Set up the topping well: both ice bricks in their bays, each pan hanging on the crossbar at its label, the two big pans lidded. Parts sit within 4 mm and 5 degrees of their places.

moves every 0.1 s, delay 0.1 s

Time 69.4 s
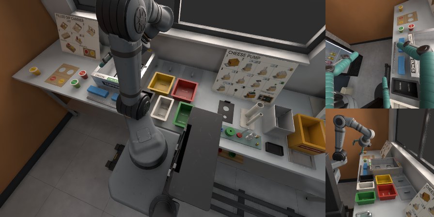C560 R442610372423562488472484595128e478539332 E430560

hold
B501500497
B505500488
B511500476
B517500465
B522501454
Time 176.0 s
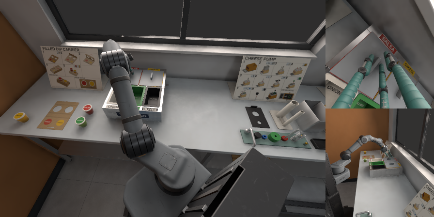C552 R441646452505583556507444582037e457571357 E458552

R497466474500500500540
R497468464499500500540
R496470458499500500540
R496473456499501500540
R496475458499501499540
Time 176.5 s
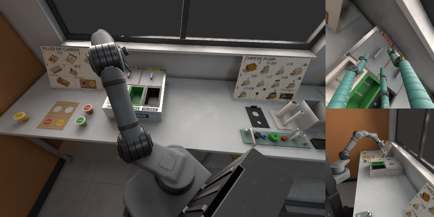C552 R439629435504583556507444582071e458558341 E458552

R497481467499500499540
R499487478499500499540
R500494490499501500535
R500499497
hold
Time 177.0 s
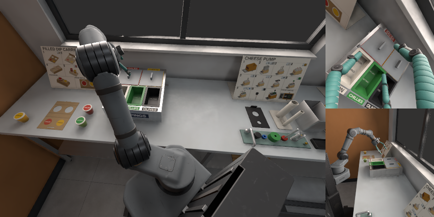C552 R438621422505583556508444583115e458550327 E458552

hold
hold
hold
hold
hold
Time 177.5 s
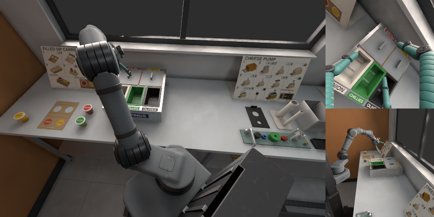C552 R438621422505583555508444583128e458550327 E458552

hold
hold
hold
hold
hold
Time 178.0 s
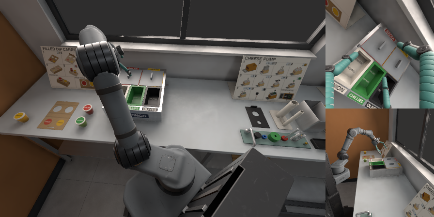C552 R438621422505583555508444583128e458550327 E458552

done
